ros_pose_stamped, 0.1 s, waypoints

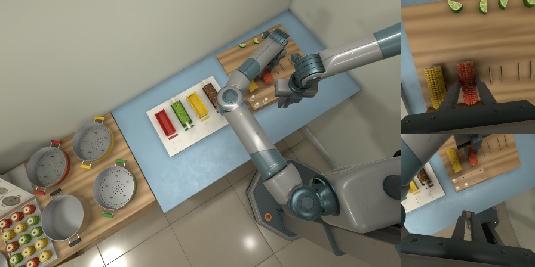R 436 142 251, 0 0 -100, -33 -94 0, 14. L 692 78 44, 0 -1 -100, 20 -98 1, 45. Base. Camera 187 499 1086, 26 -1 -96, -27 -96 -7
right_pose: {position: {x: 0.4356, y: 0.1423, z: 0.2507}, orientation: {x: -0.986, y: 0.166, z: 0.001, w: 0.000}}
right_gripper: {position: 0.0140}
left_pose: {position: {x: 0.6921, y: 0.0782, z: 0.0442}, orientation: {x: 0.995, y: 0.098, z: 0.002, w: 0.004}}
left_gripper: {position: 0.0452}
base: {forward: 0.0000, left: 0.0000, turn_left: 0.000}

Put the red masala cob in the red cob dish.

right_pose: {position: {x: 0.4354, y: 0.1417, z: 0.2506}, orientation: {x: -0.986, y: 0.166, z: -0.001, w: 0.003}}
right_gripper: {position: 0.0000}
left_pose: {position: {x: 0.6923, y: 0.0785, z: 0.0520}, orientation: {x: 0.996, y: 0.093, z: -0.002, w: 0.001}}
left_gripper: {position: 0.0332}
base: {forward: -0.0001, left: 0.0002, turn_left: 0.000}
